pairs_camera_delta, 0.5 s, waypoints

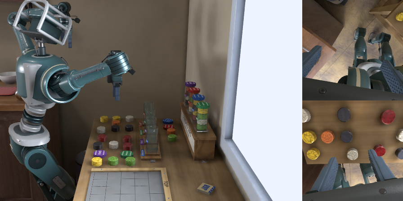R -181 -22 1874, -3 95 31, 26 31 -91, 57. L -493 -327 2111, -2 95 31, 52 27 -81, 110. Base. Camera 761, 2 -95 -31

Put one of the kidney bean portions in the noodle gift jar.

R: position x=+57 y=+160 z=-59 rotation rx=-0.4 ry=+10.5 rz=+3.1 | L: position x=+0 y=+0 z=+0 rotation rx=+0.0 ry=+0.0 rz=+0.0
